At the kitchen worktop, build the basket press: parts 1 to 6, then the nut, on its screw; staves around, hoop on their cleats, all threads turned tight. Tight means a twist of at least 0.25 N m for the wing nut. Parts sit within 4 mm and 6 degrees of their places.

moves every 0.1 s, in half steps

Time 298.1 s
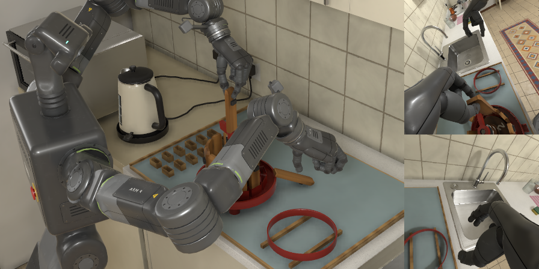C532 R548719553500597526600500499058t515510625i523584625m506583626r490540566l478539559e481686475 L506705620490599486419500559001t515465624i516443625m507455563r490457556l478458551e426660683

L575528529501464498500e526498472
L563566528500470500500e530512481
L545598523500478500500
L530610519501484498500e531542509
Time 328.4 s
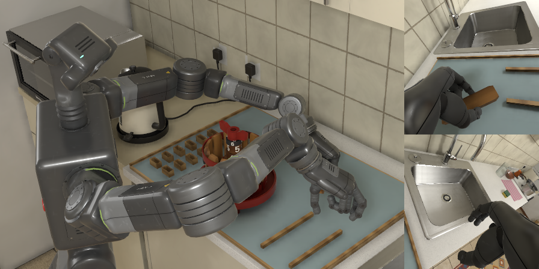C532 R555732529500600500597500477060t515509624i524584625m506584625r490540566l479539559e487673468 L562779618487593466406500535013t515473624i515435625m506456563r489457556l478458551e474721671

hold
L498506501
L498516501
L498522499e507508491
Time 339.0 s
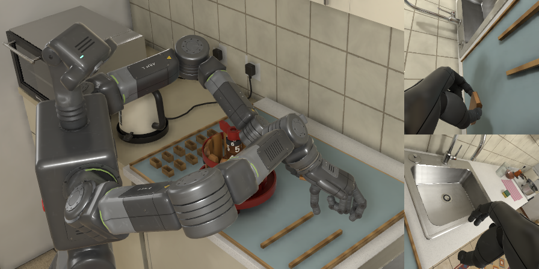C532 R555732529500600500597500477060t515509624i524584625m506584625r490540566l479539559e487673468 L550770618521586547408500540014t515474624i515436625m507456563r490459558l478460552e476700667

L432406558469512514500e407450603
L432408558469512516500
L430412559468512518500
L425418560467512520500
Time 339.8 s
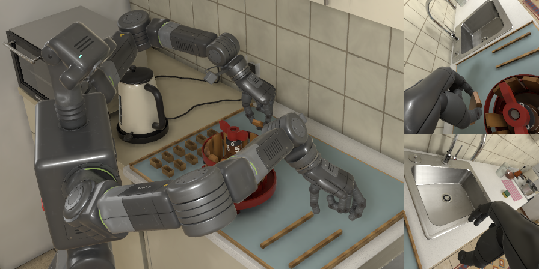C532 R555731529500600500597500477060t515509624i524584625m506584625r490540566l479539559e487673468 L520739640503600503416501555014t515474624i515436625m507455563r490458556l478459551e436694698

L422446563466516524500
L422452563468516524500
L422468563470514527500
L423488562469514529500
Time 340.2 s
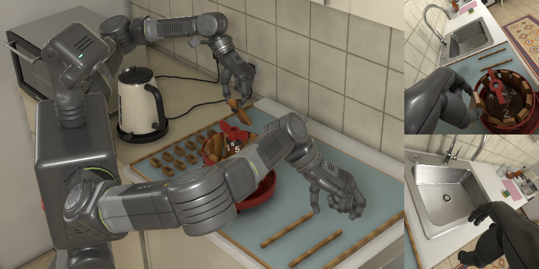C532 R555731529500600500597500477060t515509624i524584625m506584625r490540566l479539559e487673468 L505730651487598482422501563014t515474624i515436625m507455563r490458556l478459551e423699703

L422518563469514529500
L425548562472516527500
L425568562471514529500
L425576560473514530500
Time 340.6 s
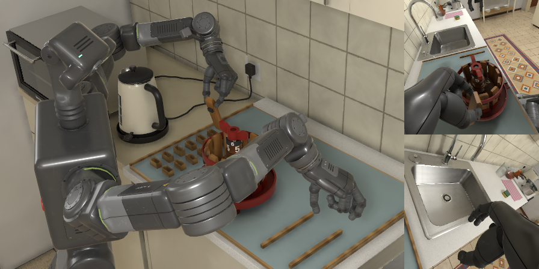C532 R555731529500600500597500477060t515509624i524584625m506584625r490540566l479539559e487673468 L489737663467588465429501570014t515474624i515436625m507455563r490458556l478459551e413706704

L428576557475514528500e479520500
L432574552478514527500e490514499
L445566541481510522500e498512499
L463558527487506515500e504510501
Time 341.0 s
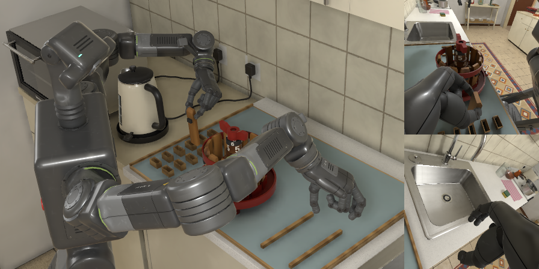C532 R555731529500600500597500477060t515509624i524584625m506584625r490540566l479539559e487673468 L475752673449573455435501576014t515474624i515436625m507455563r490458556l478459551e410709705

L480540513493504509500
L491518504
hold
hold
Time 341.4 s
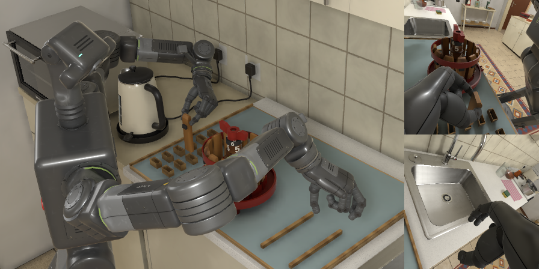C532 R555731529500600500597500477060t515509624i524584625m506584625r490540566l479539559e487673468 L472757675445570454436501577014t515474624i515436625m507455563r490458556l478459551e411710705

hold
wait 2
L501496496
hold
L501496496
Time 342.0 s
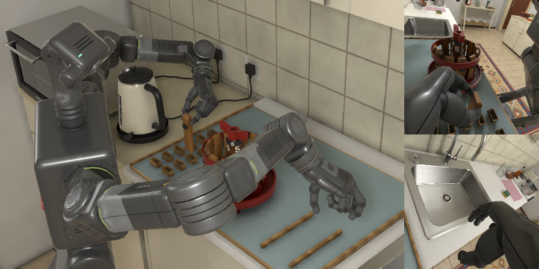C532 R555731529500600500597500477060t515509624i524584625m506584625r490540566l479539559e487673468 L472757675445570454436500577014t515474624i515436625m507455563r490458556l478459551e411710705

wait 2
L499498498
L501502498502500499500
L503510497505498497500
L503516497
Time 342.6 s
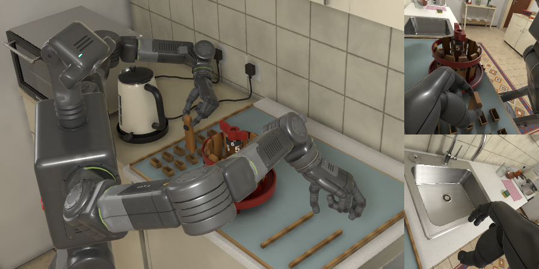C532 R555731529500600500597500477060t515509624i524584625m506584625r490540566l479539559e487673468 L473758675447572455435500576014t515474624i515436625m507455563r490458556l478459551e411710705

L501518496
L499520498502500501500
L499524498
L499526498
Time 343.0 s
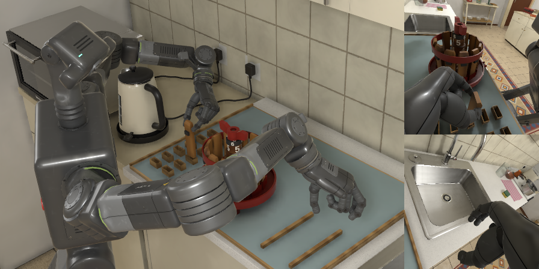C532 R555731529500600500597500477060t515509624i524584625m506584625r490540566l479539559e487673468 L473763675446572456436499576014t515474624i515436625m507455563r490458556l478459551e412711705

L499530498
L498522499
L498512499
hold
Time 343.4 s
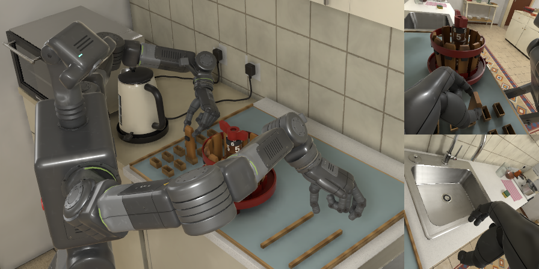C532 R555731529500600500597500477060t515509624i524584625m506584625r490540566l479539559e487673468 L473767675446572456435499576014t515474624i515436625m507455563r490458556l478459551e413712705

Lt504473491r500499499l500499500
hold
R498500501t500504500i500497500m500497500
R492502527501498502500t500510500i500491500m500492500
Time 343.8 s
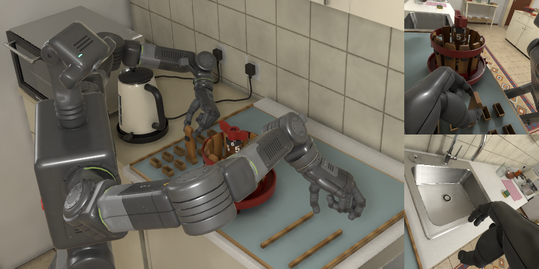C532 R554732530500600500597500477056t515511624i524582625m506583625r490540566l479539559e488673468 L473767675446572456435499576014t515474624i515436625m507455563r490457556l478458551e413712705

R484504556501496504500t500513500i500488500m500488500
R478506587502496509500t500511500i500488500m500488500
R472508607502494509500t500510500i500488500m500488500
R470510616503494511500t500509500i500490500m500490500e536482589
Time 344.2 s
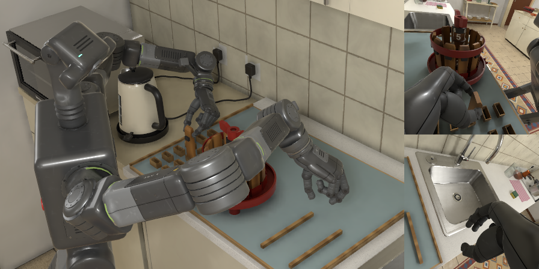C532 R550733548494600501598506480026t515526624i524567625m506567625r490540566l479539559e493671479 L473767675446572456435499576014t515474624i515436625m507455563r490457556l478458551e413712705

R469510618503492511500t500503500i500495500m500495500e532484594
R468510614503494511500t500503500i500497500m500497500 L499496498
R468510614504494509500t500502499m500498499
R468510614502494509500t501511497i499494498m500494498r500500498l500501499
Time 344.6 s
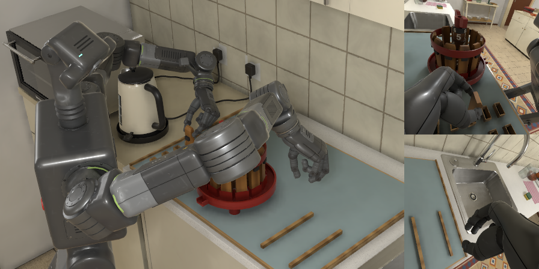C532 R543736572487599502598513485017t515530624i524562625m506562625r490540566l479539559e499669497 L473767675446572456435499576014t515474624i515436625m507455563r490457556l478458551e413712705

R470510614502492509500t500501500i500499500m500499500r501500500l500500501
R470510614501492511500t501507498i500496499m500497499r500500499l500500499
R468510616503494511500t499496502i501503501m500502501r500500501l501500501e508514604
R468510614503494511500e502516606
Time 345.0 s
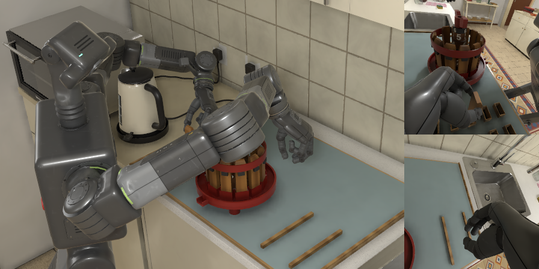C532 R537738595479598502597521489012t515534624i524560625m506561625r490540566l479539559e502671518 L473767675446572456435499576014t515474624i515436625m507455563r490457556l478458551e413712705

R468510616504494509500i500503501
R471510612502494509500t500499500e498542605
R470510614502492509500e500564606
R471516612501492511500e495582607
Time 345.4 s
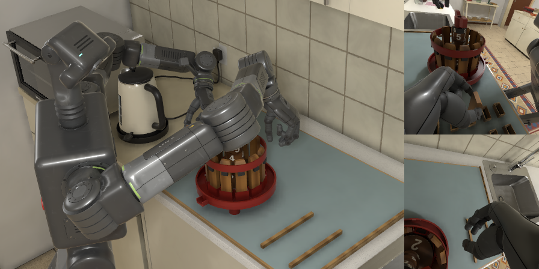C532 R531741619472596501596528494016t515531624i524562626m506562625r490540566l479539560e502679539 L473767675446572456435499576014t515474624i515436625m507455563r490457556l478458551e413712705

R471522604502494509500e485584606
R478536579502496507500e483580583
R484542550501498504500e486572556
R493528519
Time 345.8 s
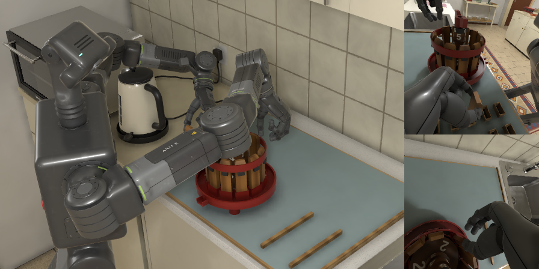C532 R527748634467594500594533497016t515531624i524562626m506562625r490540566l479539560e499695555 L473767675446572456435499576014t515474624i515436625m507455563r490457556l478458551e413712705

R497510503
hold
hold
hold
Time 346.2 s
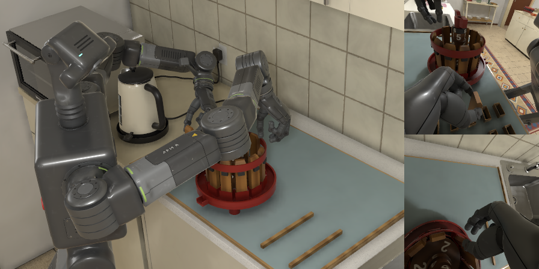C532 R527749634467595500594533497016t515531624i524562626m506562625r490540566l479539560e499697556 L473767675446572456435499576014t515474624i515436625m507455563r490457556l478458551e413712705

R497510497
R499522498502500499500 L499498498
R499528496
R499524496
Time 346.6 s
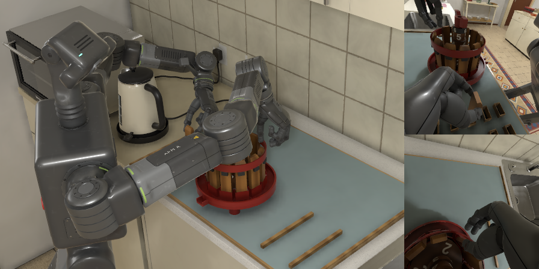C532 R527753634468595501595532497016t515531624i524562626m506562625r490540566l479539560e500698556 L473767675446572456435499576014t515474624i515436625m507455563r490457556l478458551e413712705

R497522495
R497520497
R499518498
R499516498
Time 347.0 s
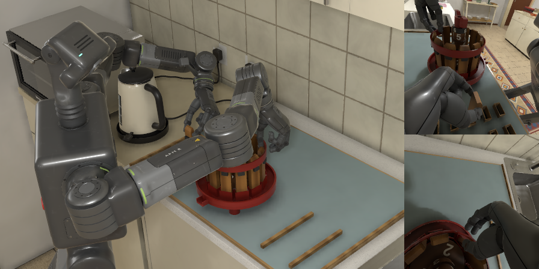C532 R527757634468595501595532497016t515531624i524562626m506562625r490540566l479539560e500701555 L473767675446572456435499576014t515474624i515436625m507455563r490457556l478458551e413712705

hold
hold
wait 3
R497498495
hold
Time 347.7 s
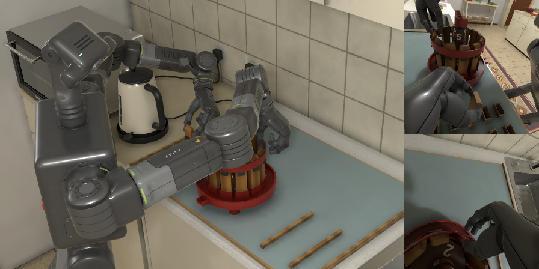C532 R527758634468595501595532497016t515531624i524562626m506562625r490540566l479539560e500701555 L473767675446572456435499576014t515474624i515436625m507455563r490457556l478458551e413712705

hold
hold
Rt500503500i500496500m500498500
Rt500505500i500494500m500495500
Ri500494500
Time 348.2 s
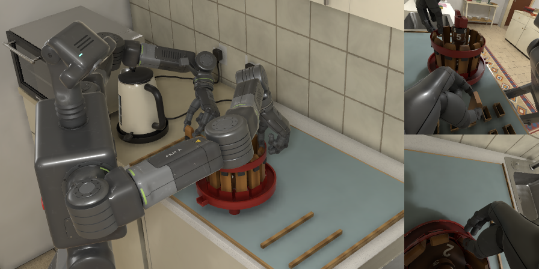C532 R527758634468595501595532497009t515535624i524558626m506559625r490540566l479539560e500701555 L473767675446572456435499576014t515474624i515436625m507455563r490457556l478458551e413712705

Rt500504500i500494500m500495500
Rt500504500i500494500m500495500
Rt500504500i500495499m500495500
Rt500501500i500498499m501500500
Rt502516493i498491496m500494496r500500498l500500499
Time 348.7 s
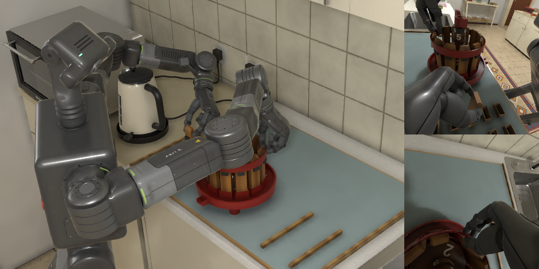C532 R527758634468595501595532497001t515537625i524553626m506553626r490540566l479539560e500701555 L473767675446572456435499576014t515474624i515436625m507455563r490457556l478458551e413712705

Rt504532484i496484493m499487492r500500497l500500497
Rt506540475i494479489m498482488r500500497
Rt506539477i492481490r500500497l501500497
Rt506540476i491482491m498481489r500500497
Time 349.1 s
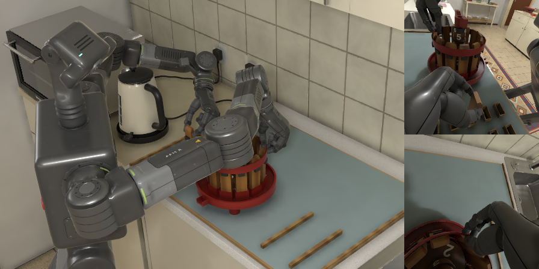C532 R527758634468595501595532497000t515540624i525550625m506553624r490540563l479539557e500701555 L473767675446572456435499576014t515474624i515436625m507455563r490457556l478458551e413712705

Ri493481490r500500497l501501498
R499492496i494480490r500500497l500500498
R499486496
R499478498r500501497l500500498
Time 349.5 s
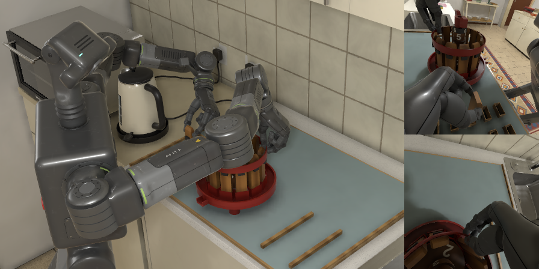C532 R527758634469595501595531497000t514539624i523550625m505552624r490540559l479539554e500701555 L473767675446572456435499576014t515474624i515436625m507455563r490457556l478458551e413712705

R497470497
R497462497
R497458495r499501499l500501499
R497456495501498504500
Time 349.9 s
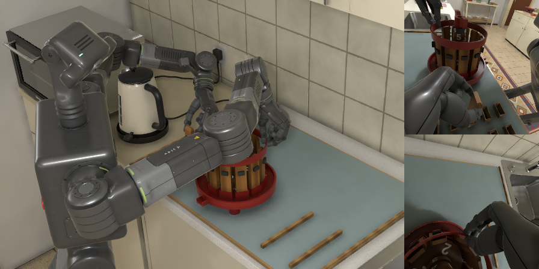C532 R527752634469595501595531497000t514539624i523550625m505552624r490541557l479540552e500698555 L473767675446572456435499576014t515474624i515436625m507455563r490457556l478458551e413712705

R497460497
R499470496i495480489r500501499l500501499
hold
hold
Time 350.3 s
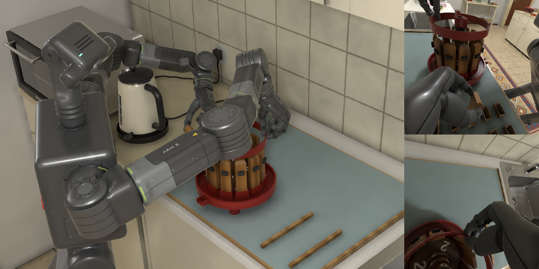C532 R527746634468595501595532498000t514539624i523550625m505552624r490542556l478541551e499695555 L473767675446572456435499576014t515474624i515436625m507455563r490457556l478458551e413712705

hold
hold
hold
hold
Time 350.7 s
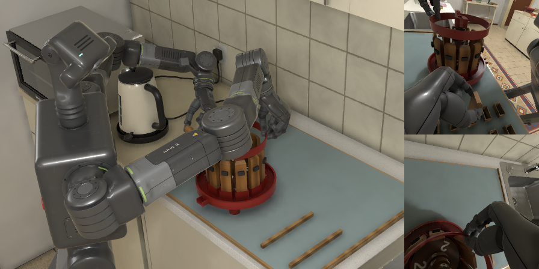C532 R527746634468595501595532498000t514539624i523550625m505552624r490542556l478542551e499695555 L473767675446572456435499576014t515474624i515436625m507455563r490457556l478458551e413712705

R500476494
R503452488
R513426475
R524420459
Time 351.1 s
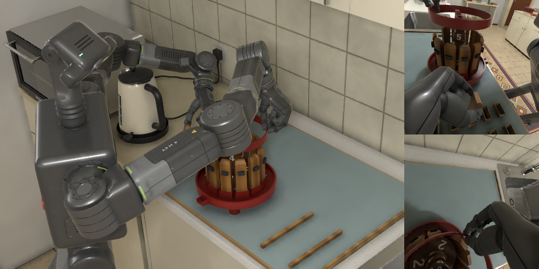C532 R528739632468595501595532498000t514539624i523550625m505552624r490542556l478542551e499692554 L473767675446572456435499576014t515474624i515436625m507455563r490457556l478458551e413712705

R540428437
R552448419500500500500
R562472405
R564490404
